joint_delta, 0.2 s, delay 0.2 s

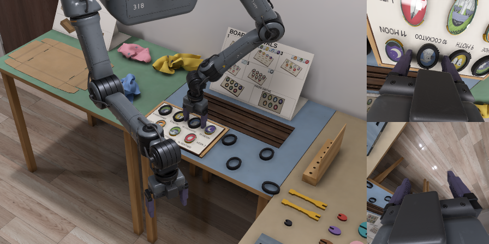R joints 19 -2 -7 78 1 -97 7, 537 -183 247, 0 0 -100, 0 -100 0, 94. L joints 13 39 -118 93 8 -53 46, -23 189 27, 0 0 -100, -86 -50 0, 76. Torso joints 771. Base. Camera 1437 -554 1361, -70 33 -63, 43 90 0

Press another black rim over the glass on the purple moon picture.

L504518501535507484496500
